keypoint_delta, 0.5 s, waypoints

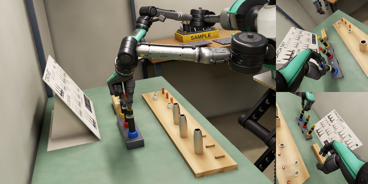R -40 337 1415, 0 100 0, -73 0 -68, 29, tips 15 25 124, 23 69 126, 6 69 125, -10 40 66, -21 39 59. L -80 382 1019, 0 100 -1, 39 -1 -92, 12, tips 13 -33 124, 26 -60 126, 7 -59 125, -10 -43 56, -22 -42 51. Base. Camera 519, -4 32 95, 99 12 0

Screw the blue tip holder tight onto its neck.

R500500500504499503498499497t500500500i500500500m500500500r500500500l500500500 L501501501527499517479499483t501503500i498497500m500495500r500502507l501504506 B500500500
